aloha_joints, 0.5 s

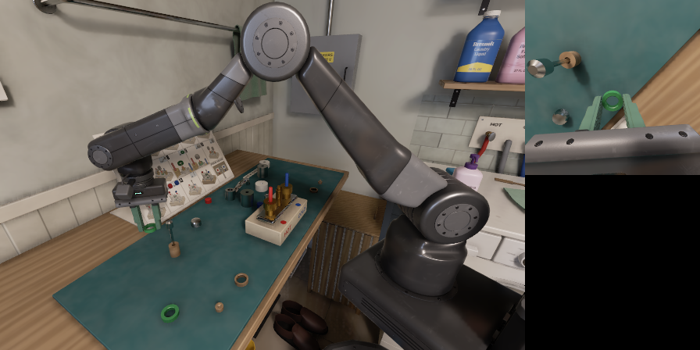R joints -54 56 55 0 68 73, 497 484 63, 0 0 -100, 33 94 0, 31. Torso joints 485. Base. Camera -89 521 441, 76 -50 -42, -55 -83 0
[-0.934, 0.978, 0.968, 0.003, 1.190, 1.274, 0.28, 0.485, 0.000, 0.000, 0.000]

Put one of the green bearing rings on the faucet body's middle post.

[-0.873, 0.710, 1.310, 0.003, 1.121, 1.213, 0.21, 0.485, 0.000, 0.000, 0.000]
